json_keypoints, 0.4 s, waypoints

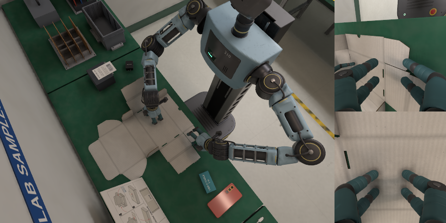R 455 -35 18, 0 0 -100, -4 100 0, 39, tips 19 -28 131, 19 28 131, -19 28 131, -19 -29 131. L 350 187 53, 3 -62 -79, -3 79 -62, 41, tips 19 29 131, 19 -28 131, -19 -28 131, -19 28 130. Base. Camera 663 366 1102, -24 -32 -91, -83 56 2
{"right": {"points": [455.4, -34.4, 137.7, 456.6, -64.4, 17.7, 454.3, -4.9, 17.6], "thumb": [18.5, -27.9, 131.3], "index": [18.6, 27.8, 131.1], "middle": [-18.6, 27.8, 131.1], "ring": [-18.6, -28.7, 131.3]}, "left": {"points": [345.8, 260.9, 147.5, 348.9, 210.9, 34.3, 351.0, 163.0, 71.9], "thumb": [19.0, 28.7, 130.6], "index": [18.6, -28.4, 131.0], "middle": [-18.6, -28.2, 130.9], "ring": [-18.6, 27.9, 130.5]}, "base": [0.0, 0.0, 0.000]}

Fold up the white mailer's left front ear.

{"right": {"points": [455.9, -35.5, 128.1, 456.8, -68.5, 8.2, 454.3, -3.2, 8.0], "thumb": [18.5, -30.3, 131.9], "index": [18.6, 30.8, 132.1], "middle": [-18.6, 31.3, 131.5], "ring": [-18.6, -26.8, 131.9]}, "left": {"points": [334.9, 258.0, 124.1, 336.7, 208.8, 10.4, 338.8, 160.2, 48.2], "thumb": [19.0, 28.9, 130.6], "index": [18.6, -28.7, 130.9], "middle": [-18.6, -27.7, 131.0], "ring": [-18.6, 28.0, 130.4]}, "base": [0.0, -0.1, 0.000]}
